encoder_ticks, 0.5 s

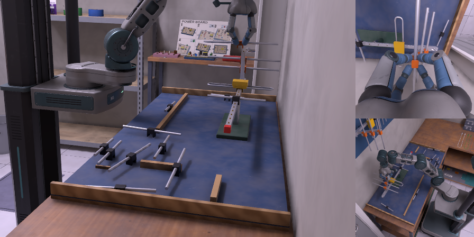R joints 15 -42 31 52 6 96 -28, 625 157 293, 2 2 -100, 65 76 3, 23, tips 0 -20 157, 22 0 158, 0 22 158, -22 0 157. Torso joints 583. Base. Camera 696 -1388 445, -18 94 -29, 98 20 3
2217,1573,2395,2642,2118,3137,1726,23,0,-20,157,22,0,158,0,22,158,-22,0,157,583,0,0,2048

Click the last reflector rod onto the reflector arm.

2183,1631,2422,2609,2069,3139,1785,8,0,-12,154,10,0,152,-1,7,151,-11,0,152,583,0,0,2048
